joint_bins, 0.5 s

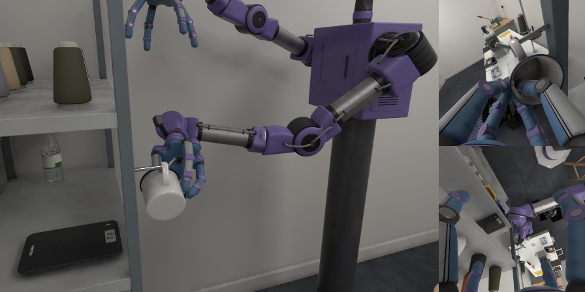R joints 104 -16 19 128 160 22, 717 19 504, 1 23 -97, -39 90 21, 195, tips 0 -110 179, 109 0 179, 0 109 179, -109 0 179. L joints 44 -11 56 -41 -117 -130, 729 388 170, 7 95 -31, 95 4 32, 13, tips 0 20 181, 12 2 178, 0 -13 180, -13 0 179. Camera 835 1075 474, -26 -93 -28, -96 26 0

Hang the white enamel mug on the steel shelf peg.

128 128 128 127 129 127 255 128 128 128 128 128 128 128 128 128 128 128 128 136 124 115 134 113 142 103 128 151 126 157 126 128 128 101 127 100 128 128
